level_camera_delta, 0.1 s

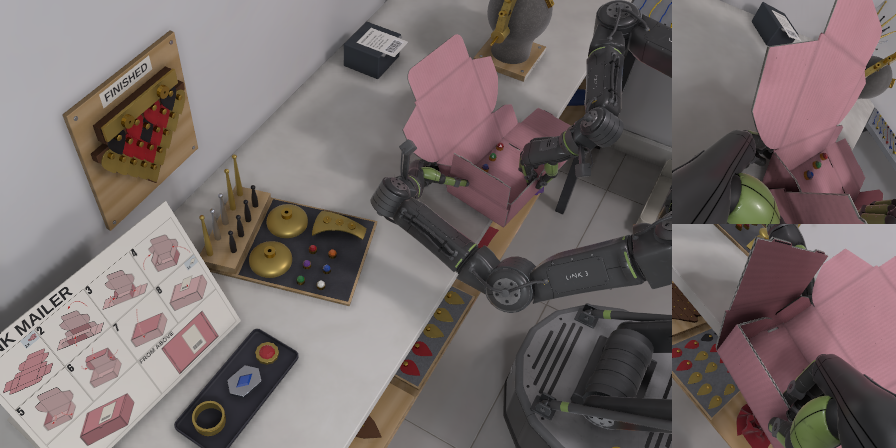R 442 1213 1109, 6 100 6, -95 4 31, 0, tips 16 34 123, 21 48 125, 4 43 121, -12 47 122, -27 49 109. L 256 1183 1110, 93 29 24, 34 -38 -86, 96, tips 15 6 124, 20 -106 123, 4 -107 123, -12 -105 122, -28 -104 103. Base. Camera 1262, 0 77 63, 100 0 0

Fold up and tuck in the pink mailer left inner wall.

R499500499500499500500t498534483i496470481m502495496r500501499l499501500 L501500501500500500497t500497501i501503501m500500500r500500500l500500500 B500500500
